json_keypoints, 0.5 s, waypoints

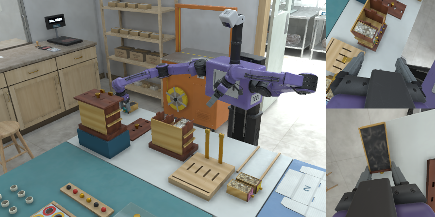R 477 -615 39, -20 -3 -98, -17 99 0, 56. L 401 116 312, 23 -50 -83, -91 -42 0, 94. Base. Camera 1580 1065 1009, -59 -68 -44, -74 67 -3
{"right": {"points": [500.8, -611.1, 156.5, 482.9, -652.8, 39.1, 470.3, -577.7, 39.1]}, "left": {"points": [372.9, 176.6, 412.0, 349.6, 92.3, 312.2, 452.5, 140.4, 312.1]}, "base": [0.0, 0.0, 0.000]}

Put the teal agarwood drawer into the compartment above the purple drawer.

{"right": {"points": [501.2, -611.1, 189.8, 482.5, -647.8, 72.3, 471.5, -582.6, 72.3]}, "left": {"points": [372.7, 176.9, 412.1, 349.4, 92.5, 312.3, 452.3, 140.6, 312.2]}}
